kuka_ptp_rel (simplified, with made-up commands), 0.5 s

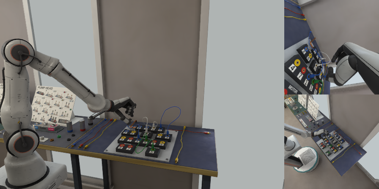R joints 34 0 137 -13 -29 -18, 565 -313 1011, 34 -59 -73, 93 13 33, 11, tips 24 43 154, 24 91 157, 9 61 105, -14 57 94, -30 56 85. Torso joints 500. Base. Camera -541 -717 1477, 92 28 -26, 29 -96 -2

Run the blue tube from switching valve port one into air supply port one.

PTP_REL {A1 -12.64, A2 0.94, A3 -3.62, A4 38.36, A5 5.01, A6 -13.03}
GRIP(11.0)
